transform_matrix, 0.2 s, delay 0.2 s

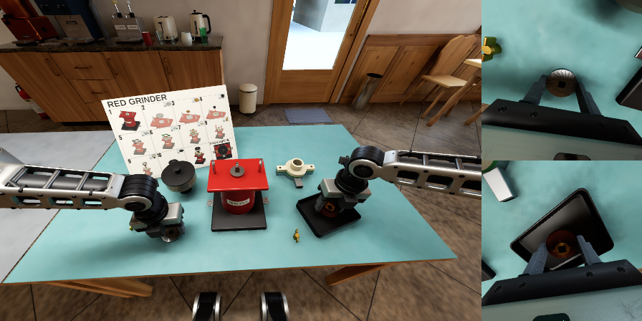R 370 -281 34, 0 0 -100, -5 -100 0, 57. L 304 208 14, 0 0 -100, 14 -99 0, 57. Base. Head 0 46. Camera 121 0 504, 70 0 -72, 0 -100 0
right matrix: 0.999 -0.046 0.000 0.370 -0.046 -0.999 0.004 -0.281 0.000 -0.004 -1.000 0.034; gripper: 0.057
left matrix: 0.991 0.137 0.001 0.304 0.137 -0.991 -0.002 0.208 0.001 0.002 -1.000 0.014; gripper: 0.057
base: 0.000 0.000 0.000
head: -0.001 0.798

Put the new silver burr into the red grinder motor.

right matrix: 0.999 -0.046 0.001 0.369 -0.046 -0.999 0.004 -0.281 0.001 -0.004 -1.000 0.019; gripper: 0.047
left matrix: 0.991 0.137 0.001 0.304 0.137 -0.991 -0.002 0.209 0.001 0.002 -1.000 0.014; gripper: 0.047
